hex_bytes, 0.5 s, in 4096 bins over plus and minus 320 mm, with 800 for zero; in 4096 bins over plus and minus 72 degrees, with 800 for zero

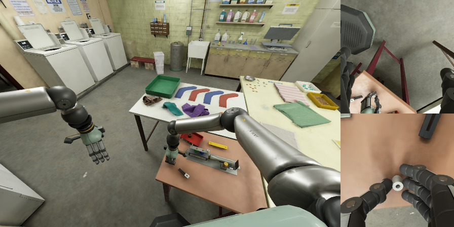R 13 773 355, -2 100 -6, -33 -7 -94, 13, tips 0 -16 145, 23 13 147, 0 15 147, -23 13 146. L -350 523 307, 0 100 1, -41 -1 91, 126, tips 0 76 145, 23 -74 147, 0 -74 147, -23 -74 147. Base. Camera 1655, 0 69 73, 100 0 0

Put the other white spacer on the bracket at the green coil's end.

7FC809787800800800FFF8008167F88007EF7F88007E47FF8007ED7F8800800800800800800000800800800800800800800800800800800800800800800
